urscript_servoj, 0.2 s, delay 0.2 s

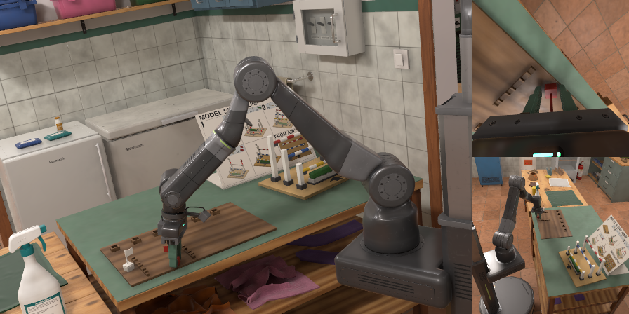R joints -41 50 78 -3 42 13, 554 333 23, 15 9 -98, -50 86 0, 35. Torso joints 470. Base. Camera -603 1297 763, 64 -71 -30, -77 -62 -16
servoj([-0.7150, 0.8735, 1.3662, -0.0479, 0.7269, 0.2202])
rq_move(175)
set_torso([0.470])
set_base([0.000, 0.000, 0.0000])

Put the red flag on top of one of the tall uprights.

servoj([-0.7158, 0.8570, 1.3623, -0.0473, 0.7469, 0.2199])
rq_move(254)
set_base([0.000, 0.000, -0.0001])
